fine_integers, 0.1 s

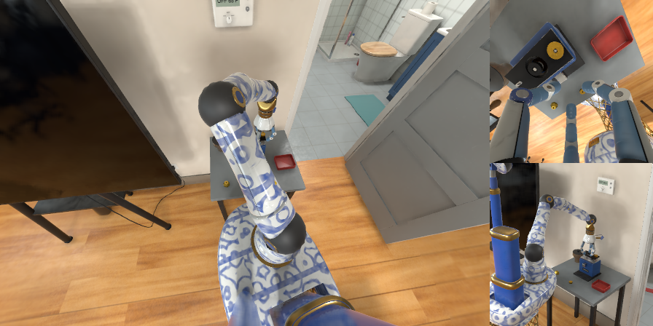R 493 -140 877, -1 0 -100, -99 -16 1, 39, tips 0 -27 147, 24 14 147, -24 14 146. Base. Camera 7 127 1477, 53 -19 -83, -34 -94 0
49319,-13964,87741,23904,-20345,-147,3901,0,-2719,14706,2417,1376,14678,-2395,1355,14630,0,0,0

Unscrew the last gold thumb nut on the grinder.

53301,-16246,88115,18964,-25076,-26,3871,0,-2717,14710,2411,1336,14603,-2402,1356,14624,24,0,-4
